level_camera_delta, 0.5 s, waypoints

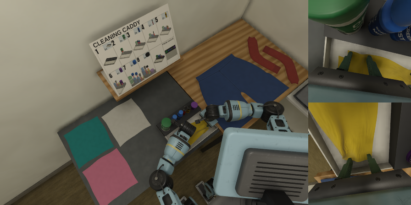R 352 1189 375, 6 100 2, -60 2 80, 44. L 169 1189 299, -10 99 14, 80 0 60, 44. Base. Camera 1210, 0 92 40, 100 0 0

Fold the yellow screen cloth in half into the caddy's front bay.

R501503501500500500487 L504503503500500500489 B500500500
